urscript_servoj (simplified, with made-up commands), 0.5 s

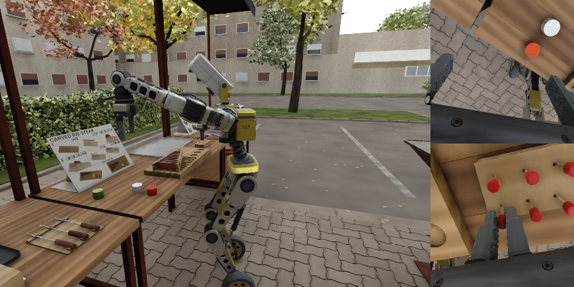R joints 101 126 -104 132 -98 90 27, 185 -456 84, 0 0 -100, -33 -94 0, 11. L joints 120 58 -97 71 -81 113 -166, 464 419 322, 0 0 -100, 0 -100 0, 110. Torso joints 396. Base. Camera 152 1340 518, -4 -97 -26, -100 4 -1
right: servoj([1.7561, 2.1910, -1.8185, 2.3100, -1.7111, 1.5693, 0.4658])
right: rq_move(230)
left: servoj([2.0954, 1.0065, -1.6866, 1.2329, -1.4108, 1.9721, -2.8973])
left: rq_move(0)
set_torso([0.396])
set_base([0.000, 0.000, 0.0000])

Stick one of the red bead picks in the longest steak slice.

right: servoj([1.7102, 2.1233, -1.4413, 2.3047, -1.4545, 1.8012, 0.5243])
right: rq_move(237)
left: servoj([2.0968, 1.0036, -1.6862, 1.2284, -1.4108, 1.9745, -2.8987])
set_torso([0.394])
set_base([0.000, 0.000, 0.0003])
